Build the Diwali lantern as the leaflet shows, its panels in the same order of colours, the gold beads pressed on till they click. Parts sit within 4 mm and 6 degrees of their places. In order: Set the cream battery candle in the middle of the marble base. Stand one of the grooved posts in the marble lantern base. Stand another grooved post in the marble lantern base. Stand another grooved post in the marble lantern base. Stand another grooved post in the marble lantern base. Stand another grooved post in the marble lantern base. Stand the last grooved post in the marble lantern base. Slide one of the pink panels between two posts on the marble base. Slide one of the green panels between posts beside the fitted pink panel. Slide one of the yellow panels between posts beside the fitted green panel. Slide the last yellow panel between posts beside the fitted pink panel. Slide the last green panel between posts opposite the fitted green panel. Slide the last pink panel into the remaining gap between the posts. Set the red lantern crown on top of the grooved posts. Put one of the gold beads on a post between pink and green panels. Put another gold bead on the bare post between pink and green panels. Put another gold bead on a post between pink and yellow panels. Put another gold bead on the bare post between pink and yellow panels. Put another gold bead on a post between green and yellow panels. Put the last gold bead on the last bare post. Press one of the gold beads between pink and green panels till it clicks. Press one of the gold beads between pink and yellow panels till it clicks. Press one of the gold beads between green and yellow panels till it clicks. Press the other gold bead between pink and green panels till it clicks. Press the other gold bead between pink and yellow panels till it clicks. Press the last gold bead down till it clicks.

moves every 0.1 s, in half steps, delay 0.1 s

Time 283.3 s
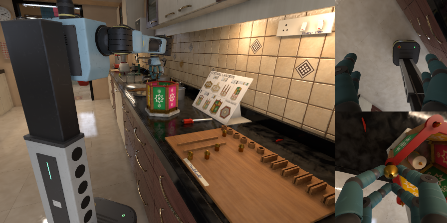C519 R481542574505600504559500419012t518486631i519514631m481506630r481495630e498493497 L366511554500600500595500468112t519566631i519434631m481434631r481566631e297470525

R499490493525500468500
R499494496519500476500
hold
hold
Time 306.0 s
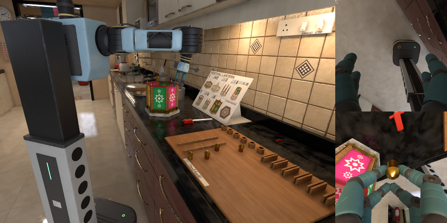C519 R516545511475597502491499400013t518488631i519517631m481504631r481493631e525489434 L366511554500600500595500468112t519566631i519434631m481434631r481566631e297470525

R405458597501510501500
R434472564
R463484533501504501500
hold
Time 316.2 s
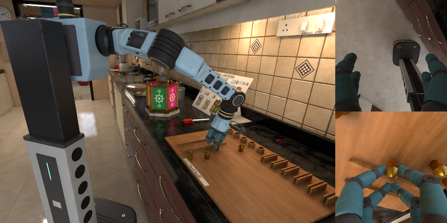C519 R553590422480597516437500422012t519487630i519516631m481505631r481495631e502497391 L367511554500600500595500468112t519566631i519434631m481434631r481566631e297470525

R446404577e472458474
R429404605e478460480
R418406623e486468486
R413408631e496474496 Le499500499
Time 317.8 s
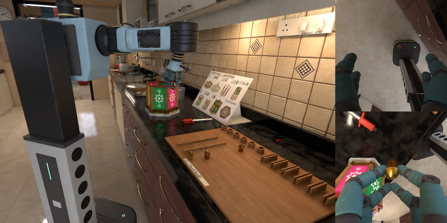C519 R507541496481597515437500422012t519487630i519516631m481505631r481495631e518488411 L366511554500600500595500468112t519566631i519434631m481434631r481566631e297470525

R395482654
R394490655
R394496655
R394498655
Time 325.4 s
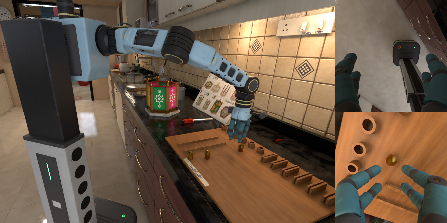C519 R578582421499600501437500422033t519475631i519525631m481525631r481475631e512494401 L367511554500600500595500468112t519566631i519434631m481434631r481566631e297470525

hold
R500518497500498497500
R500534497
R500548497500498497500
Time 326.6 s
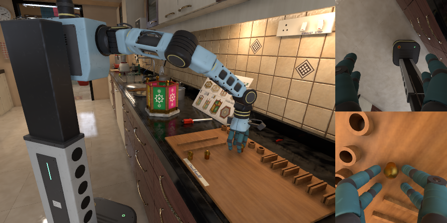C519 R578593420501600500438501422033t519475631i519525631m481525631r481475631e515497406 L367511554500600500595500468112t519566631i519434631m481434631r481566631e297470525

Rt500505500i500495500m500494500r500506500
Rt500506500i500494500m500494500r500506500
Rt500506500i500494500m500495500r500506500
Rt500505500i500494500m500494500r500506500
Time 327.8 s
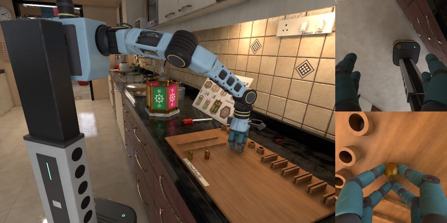C519 R578593420501600500438501422016t519485631i519517631m481508632r481494632e515497406 L367511554500600500595500468112t519566631i519434631m481434631r481566631e297470525

Ri500489496m500492496
Ri500488496r500508496
hold
Rm500492496
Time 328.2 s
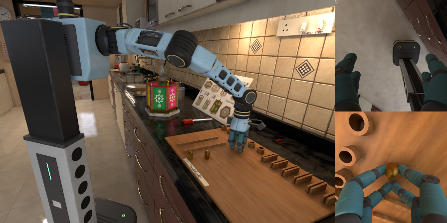C519 R578593420501600500438501422013t519487631i519516631m481507630r481495630e515497406 L367511554500600500595500468112t519566631i519434631m481434631r481566631e297470525

Rt500507498i500487496r500509496
Ri500487495m500491496
hold
Rt500508497i500487495
Rr500510495
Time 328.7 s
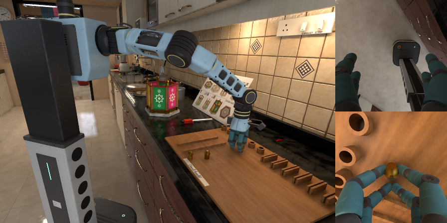C519 R578593420501600500438501422013t519486631i519516631m481506630r481495630e515497406 L367511554500600500595500468112t519566631i519434631m481434631r481566631e297470525

Rm500490495
R497498500t500509497i500486495
Rr500511495
Ri500485494m500489495
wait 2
R496478499t500509496i500484493m500488494r500512494
R494456503t500510496
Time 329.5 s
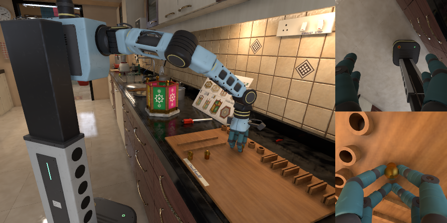C519 R578593420501600500438501422013t519487631i519516631m481506630r481495630e515497406 L367511554500600500595500468112t519566631i519434631m481434631r481566631e297470525

R485432520e475478463
R474416545i500483493m500487493r500513493
R456412578t500511496i500482493m500486493r500514493
R441414609
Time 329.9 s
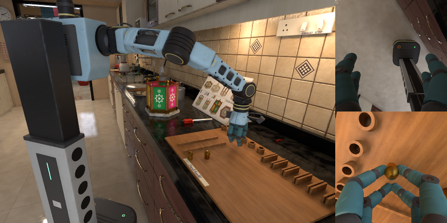C519 R577586423501600500438501422012t519487631i519516631m481506630r481495630e512494401 L367511554500600500595500468112t519566631i519434631m481434631r481566631e297470525

R432420632e492478489
R428424641e503484500
R427426646500500500500e511490512
R424428646e519494523
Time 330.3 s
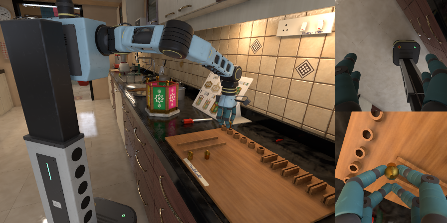C519 R568573441501600500438501422012t519487631i519516631m481506630r481495630e510490398 L366511554500600500595500468112t519566631i519434631m481434631r481566631e297470525

R422428647e528498534
R421432648e533502549
R421434648
R422438650
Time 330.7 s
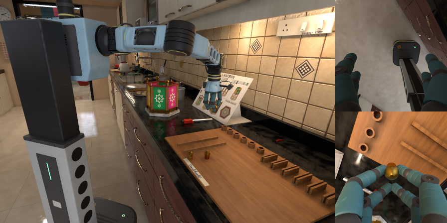C519 R557562464502600500438501422012t519487631i519516631m481506630r481495630e513489403 L367511554500600500595500468112t519566631i519434631m481434631r481566631e297470525

R421442651
R421446651
R419450653
R419454653
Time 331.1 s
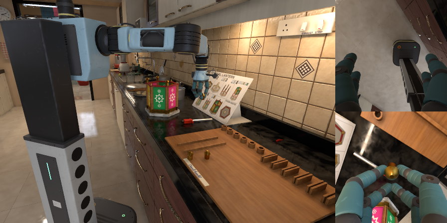C519 R545553487501600499438500422012t519487631i519516631m481506630r481495630e520489415 L366511554500600500595500468112t519566631i519434631m481434631r481566631e297470525

R419458653
R418462654
R418466654
R419468655e493490654 Le500500500
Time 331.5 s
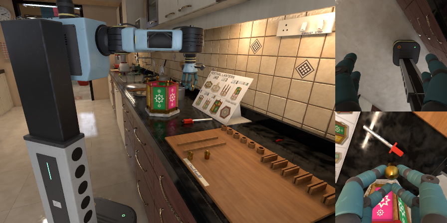C519 R533547511501600499438500422012t519487631i519516631m481506630r481495630e525489435 L366511554500600500595500468112t519566631i519434631m481434631r481566631e297470525

R419470655e480488655
R421470651e466484655
R427472637
R437476616
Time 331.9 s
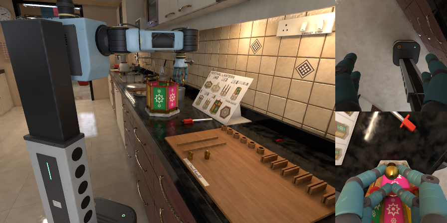C519 R521542535501600499438500422012t519487631i519516631m481506630r481495630e524488459 L366511554500600500595500468112t519566631i519434631m481434631r481566631e297470525

R458482577
R477490542
hold
hold
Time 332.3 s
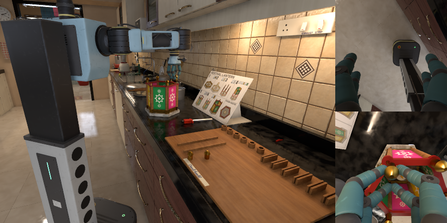C519 R513540550501600499438500422012t519487631i519516631m481506630r481495630e518486474 L366511554500600500595500468112t519566631i519434631m481434631r481566631e297470525

hold
hold
hold
hold
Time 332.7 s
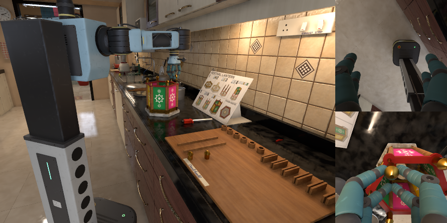C519 R513539551501600500438500422012t519487631i519516631m481506630r481495630e518486474 L366511554500600500595500468112t519566631i519434631m481434631r481566631e297470524

R501498496
R501500496
hold
hold
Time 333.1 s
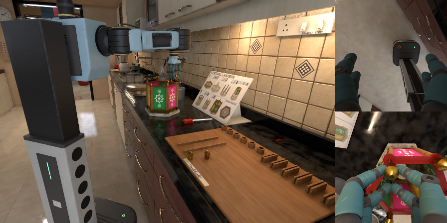C519 R513540551501600500438501422012t519487631i519516631m481506630r481495630e518486474 L366511554500600500595500468112t519566631i519434631m481434631r481566631e297470525

hold
R500498497
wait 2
R506502497
R510506499501502501500
R510516499
R507522499
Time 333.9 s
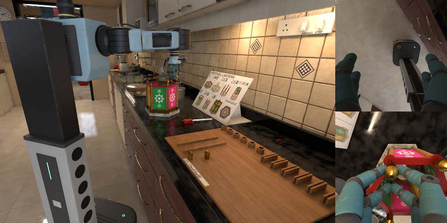C519 R514540551501600500438501422012t519487631i519516631m481506630r481495630e518486474 L366511554500600500595500468112t519566631i519434631m481434631r481566631e297470525

R504526499
R501526499
R500520497
hold
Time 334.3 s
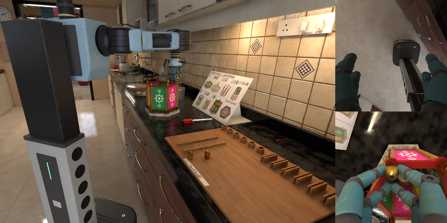C519 R515543551500600500437500422012t519487631i519516631m481506630r481495630e518488474 L366511554500600500595500468112t519566631i519434631m481434631r481566631e297470525

hold
hold
hold
Rt500505498i500490497m500493497r500507497
Rt500501500i500501500m500499500r500499500
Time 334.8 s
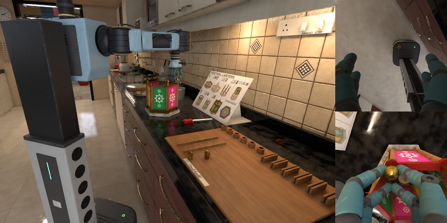C519 R515545551500600500437501422012t519487631i519516631m481506630r481495630e518488474 L366511554500600500595500468112t519566631i519434631m481434631r481566631e297470525

Rt500498500i500502500m500502500r500498500
Rt500496500i500504500m500504500r500496500
Rt500490500i500508500m500513500r500487500
Rm500513501r500487501
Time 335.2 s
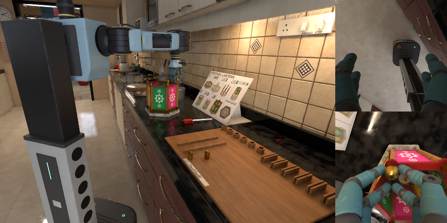C519 R515545551500600500437501422018t519484631i519518632m481508630r481492630e518488474 L366511554500600500595500468112t519566631i519434631m481434631r481566631e297470525

Rt500496500i500502500r500489501
Rr500494500
R499488499t500498500i500501499m500506500r500494500
R499470499
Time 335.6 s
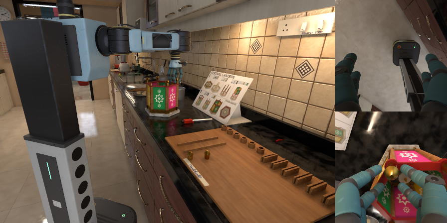C519 R515545551500600500437501422030t519477631i519523632m481521631r481479631e518488474 L366511554500600500595500468112t519566631i519434631m481434631r481566631e297470525

R499448499
R499432496i500501500
R499436496
hold
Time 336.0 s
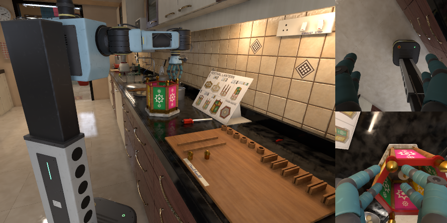C519 R515538551501600501437501422034t519475631i519525631m481525631r481475631e518486474 L366511554500600500595500468112t519566631i519434631m481434631r481566631e297470525

R499478499
hold
hold
hold
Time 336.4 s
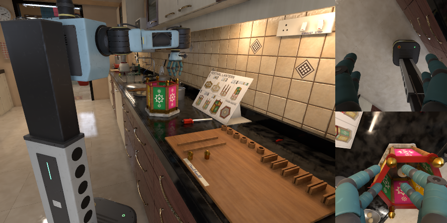C519 R515534551500600500437501422034t519475631i519525631m481525631r481475631e518485474 L366511554500600500595500468112t519566631i519434631m481434631r481566631e297470525

hold
B501504500
B503514500
B506528500
B508542500
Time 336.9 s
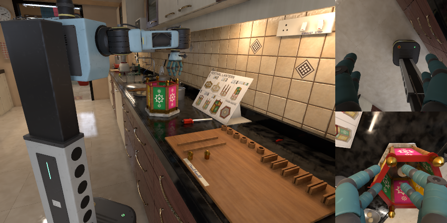C519 R514534552500600501437500422034t519475631i519525631m481525631r481475631e516485475 L366510554500600500595500468112t519566631i519434631m481434631r481566631e295470526

B510551500
B511555500
B511553500
B510546500
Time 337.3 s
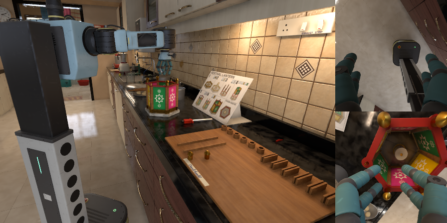C519 R495534563501600500437501422034t519475631i519525631m481525631r481475631e498485486 L346511565501600500595499468112t519566631i519434631m481434631r481566631e277471535

B507535500
B504520500
hold
hold
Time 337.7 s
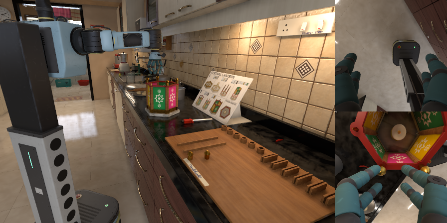C519 R481534571501600500437501422034t519475631i519525631m481525631r481475631e485485493 L332511574501600500595499468112t519566631i519434631m481434631r481566631e264470544

hold
hold
hold
hold
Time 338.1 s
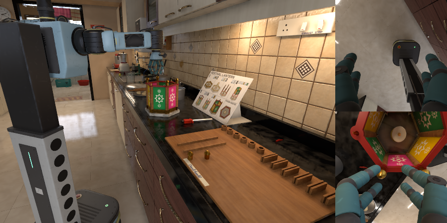C519 R483534569500600500437500422034t519475631i519525631m481525631r481475631e485485493 L334510572500600500595500468112t519566631i519434631m481434631r481566631e264470544

hold
hold
hold
hold
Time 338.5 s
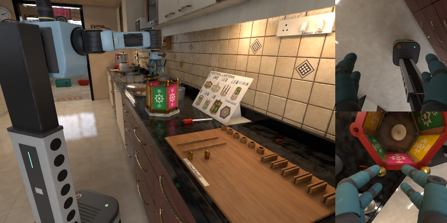C519 R482534570501600500437501422034t519475631i519525631m481525631r481475631e485485493 L333511573500600500595500468112t519566631i519434631m481434631r481566631e264470544

hold
hold
R506498466501498501500
R517500428501494501500
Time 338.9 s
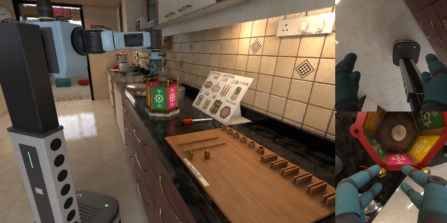C519 R482534570500600500437501422034t519475631i519525631m481525631r481475631e485485493 L333511573500600500595500468112t519566631i519434631m481434631r481566631e264470544

R528500385501490504500
R535500352503488506500
R540500334503486509500
R541500327503486509500
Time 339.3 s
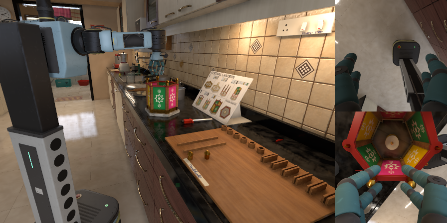C519 R485534557499600502440501420034t519475631i519525631m481525631r481475631e490486479 L333511573500600500595500468112t519566631i519434631m481434631r481566631e264470544

R540502325501484507500
R539502324501484507500
R539504324500484508500
R540508323500486508500
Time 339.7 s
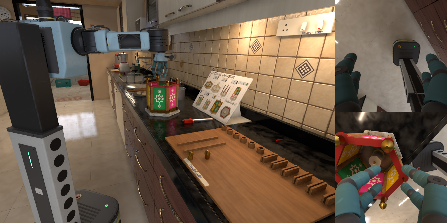C519 R492534531495600504447501415034t519475631i519525631m481525631r481475631e492488452 L333511573500600500595500468112t519566631i519434631m481434631r481566631e264470544

R539512324500486508500e441516349 Le501500501
R539518324501484507500e430518361
R539528327501484507500e420522371
R537536328501484507500
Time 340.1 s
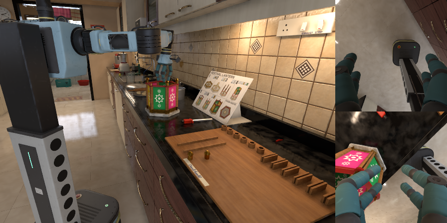C519 R498536504491600504453500412034t519475631i519525631m481525631r481475631e484490428 L333511573500600500595500468112t519566631i519434631m481434631r481566631e264470544

R539544330501484507500
R537552331501484507500e413508412
R537560334501486507500e418512429
R537566337501486507500e429508443
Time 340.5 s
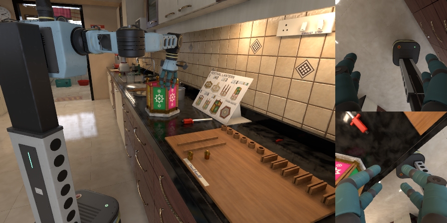C519 R504542478487599505461499408034t519475631i519525631m481525631r481475631e471492411 L333511573500600500595500468112t519566631i519434631m481434631r481566631e264470544

R536572338501486507500e439508456
R534580339500484506500e447508465
R535580344501484504500e461510477
R535582344501484504500e476514487
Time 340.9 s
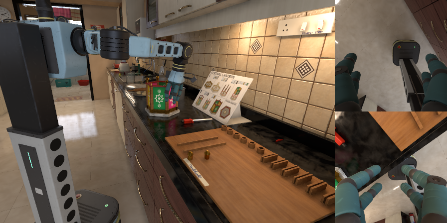C519 R510553454482598505468499405034t519475631i519525631m481525631r481475631e461494403 L333511573500600500595500468112t519566631i519434631m481434631r481566631e264471544

R535584344501486504500e489514494
R535584344500486506500e500522503
R535584344500484506500
R534582348500484506500
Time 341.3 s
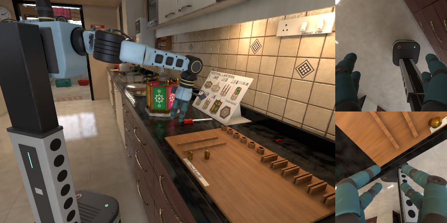C519 R516566430478597505476500403034t519475631i519525631m481525631r481475631e458496402 L333511573500600500595500468112t519566631i519434631m481434631r481566631e264471544

R531574362501486504500
R526560383500488503500
R517540420
R509520455
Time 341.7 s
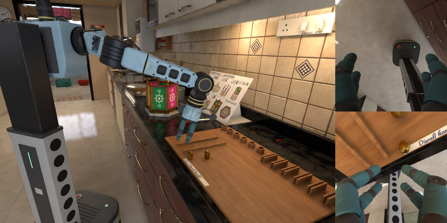C519 R521578409474596505483501401034t519475631i519525631m481525631r481475631e462500405 L333511573500600500595500468112t519566631i519434631m481434631r481566631e264470544

hold
hold
hold
hold
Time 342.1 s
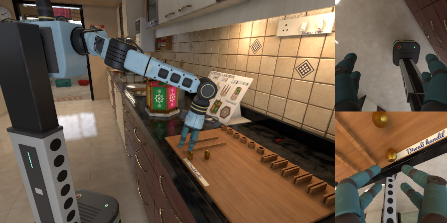C519 R522581403474596504485500401034t519475631i519525631m481525631r481475631e465502407 L333511573500600500595500468112t519566631i519434631m481434631r481566631e264470544

hold
hold
hold
R499500501
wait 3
R499516499
R499532499
R500546500
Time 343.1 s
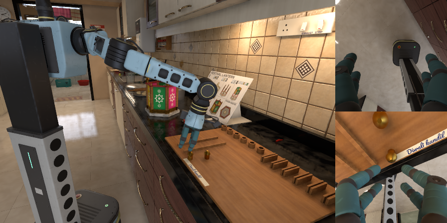C519 R522581403474597504485500401034t519475631i519525631m481525631r481475631e465502407 L333511573500600500595500468112t519566631i519434631m481434631r481566631e264470544

R500550500e511532517
R500546500e507532516
R500538500
hold
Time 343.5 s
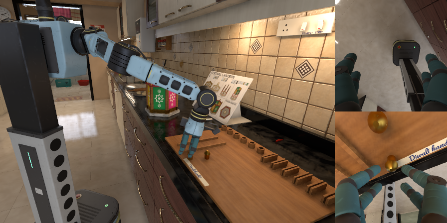C519 R522589403474597504485500401034t519475631i519525631m481525631r481475631e467506410 L333511573500600500595500468112t519566631i519434631m481434631r481566631e264470544

hold
R499504499
Rt500505500i500495500m500495500r500505500
hold
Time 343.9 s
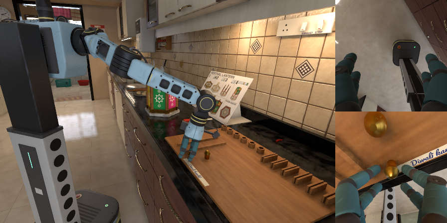C519 R522592403474597504485500401034t519475631i519525631m481525631r481475631e467508411 L333511573500600500595500468112t519566631i519434631m481434631r481566631e264471544

Rt500505500i500495500m500495500r500505500
R497498500t500505500i500495500m500495500r500505500
Rt500505500i500495500m500495500r500505500
Rt500505500i500495500m500495500r500505500
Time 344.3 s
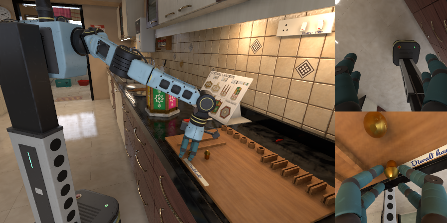C519 R523592403474597504485500401022t519481631i519520631m481520631r481481631e467508411 L333511573500600500595500468112t519566631i519434631m481434631r481566631e264471544

Rt500505500i500495500m500495500r500505500
Rt500503500i500498500m500495500r500505500
Rt500500499i500500499m500495500r500505500
Rm500495500r500505500
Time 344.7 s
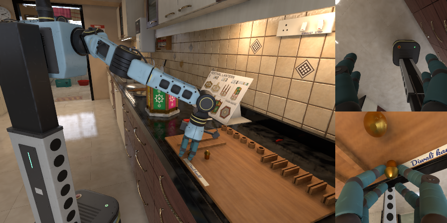C519 R522592403474597504485500401015t519485632i519516631m481514631r481486631e467508411 L333511573500600500595500468112t519566631i519434631m481434631r481566631e264471544

Rm500495500r500505500
Rm500495500r500505500
Ri500501500m500495500r500505500
Rt500502499i500497499m500497498r500504498
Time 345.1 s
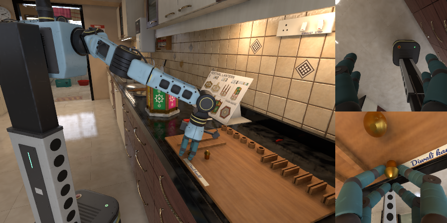C519 R522592403474597504485500401016t519484631i519517631m481508631r481492631e467508411 L333511573500600500595500468112t519566631i519434631m481434631r481566631e264471544

Rt500506498i500490497m500492495r500509495
Rt500510496i500484494m500485492r500515491
Rt500510496i500484494r500515492
hold
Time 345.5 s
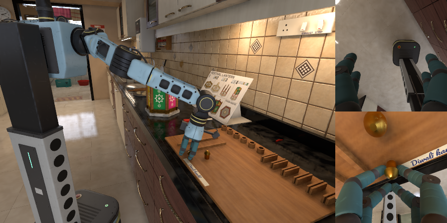C519 R522592403474597504485500401013t519486630i519515630m481506630r481495630e467508411 L333511573500600500595500468112t519566631i519434631m481434631r481566631e264471544

Rt500509497
hold
hold
R499480499
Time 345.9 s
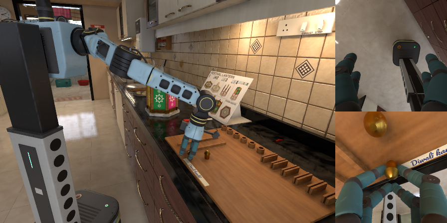C519 R522592403474597504485500401012t519486630i519515630m481506630r481495630e467508411 L333511573500600500595500468112t519566631i519434631m481434631r481566631e264471544

R497460503
R490438518
R481424543
R466424580
